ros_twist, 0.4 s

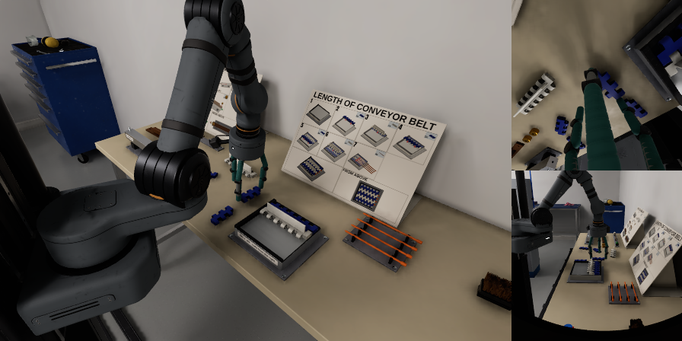R 435 245 38, -2 12 -99, 33 -94 -12, 89. Base. Camera 188 -461 589, 31 78 -55, 93 -38 -1

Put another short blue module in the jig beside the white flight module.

twist: {linear: {x: -0.009, y: -0.074, z: 0.077}, angular: {x: -0.04, y: -0.03, z: 0.67}}
gripper: {position: 0.086}
cmd_vel: {linear: {x: 0.000, y: 0.000}, angular: {z: 0.000}}
